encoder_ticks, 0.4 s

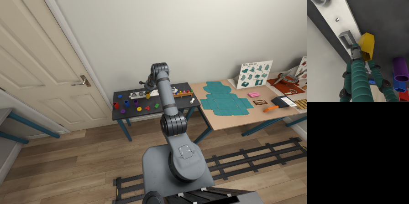R joints -10 7 62 85 46 13 22, 764 102 98, 42 17 -89, -84 -31 -45, 46. Torso joints 876. Base. Head -9 52. Camera 14 156 883, 61 -10 -79, -16 -99 0
1933,2126,2752,3019,2576,2193,2300,46,876,0,0,2048,1942,2641

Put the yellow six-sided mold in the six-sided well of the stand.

1903,2125,2799,2772,2219,2411,2514,35,876,0,0,2048,1941,2640
